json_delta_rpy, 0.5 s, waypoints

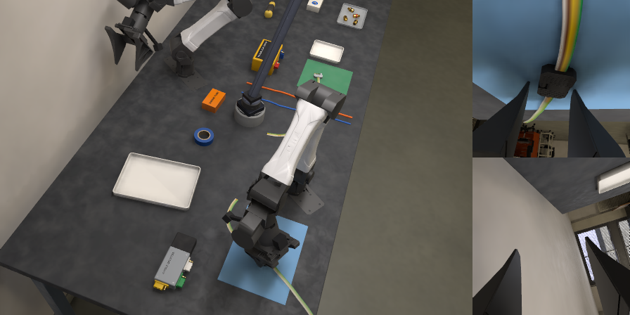R 282 -286 939, 76 44 -49, -44 89 12, 75. L 285 435 817, -6 48 -88, -99 -11 1, 48. Camera 722 737 1861, -43 -46 -78, -80 60 9

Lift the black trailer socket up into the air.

{"left": {"position": {"x": 0.0, "y": 1.7, "z": -1.0}, "rotation": {"roll": 0.0, "pitch": -0.3, "yaw": 0.0}, "grip": 0.34}}
